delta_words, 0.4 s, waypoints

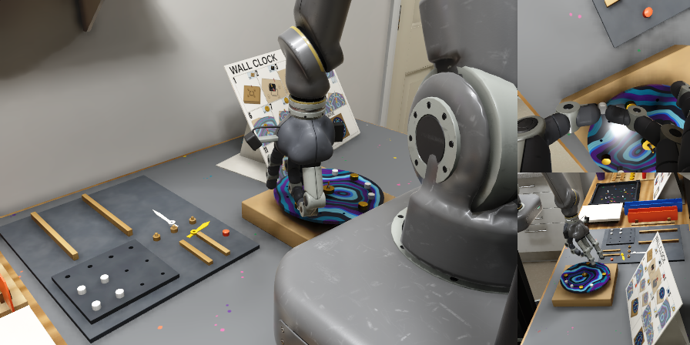R 73 431 742, -1 100 5, -23 -5 97, 5, tips 0 -16 158, 30 94 176, 0 12 160, -30 95 177. Base. Camera 529, 0 44 90, 100 1 0

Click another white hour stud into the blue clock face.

R right 73 up 6 away 20 cw 1 close 5t500503498i500500500m500494497r500500500 B500500500
